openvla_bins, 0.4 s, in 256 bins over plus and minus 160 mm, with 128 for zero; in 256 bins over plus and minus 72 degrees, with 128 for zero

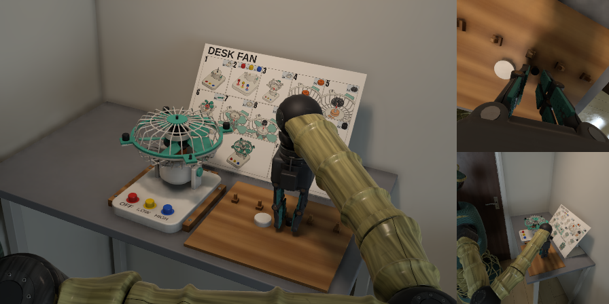R 126 135 1173, -4 88 48, 94 19 -27, 24. Camera 1543, 4 -87 -49

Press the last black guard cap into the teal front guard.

129 133 131 128 128 128 54
